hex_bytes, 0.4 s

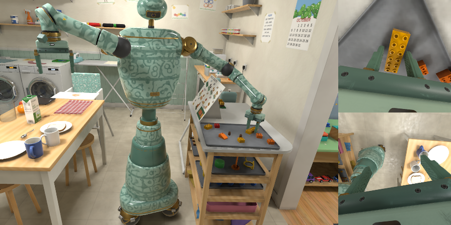R -467 187 891, 0 100 0, -95 0 -32, 110. L 568 587 1228, 1 100 2, 62 1 -79, 46. Base. Camera 610, 2 37 93, 100 -5 0

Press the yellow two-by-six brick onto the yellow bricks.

80080080080080080000080180080B800800800FFF800800800
